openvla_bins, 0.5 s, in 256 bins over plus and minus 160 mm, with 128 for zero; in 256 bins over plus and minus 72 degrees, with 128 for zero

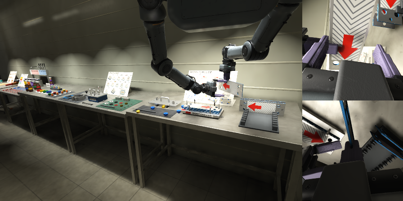R 548 -141 1224, 8 95 30, 98 -13 17, 3. L 510 -87 1193, 98 -1 22, -5 96 27, 94. Base. Camera 505, -8 -95 -30

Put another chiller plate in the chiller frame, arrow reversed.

128 128 128 128 128 128 1 131 125 126 130 130 119 255 128 128 128
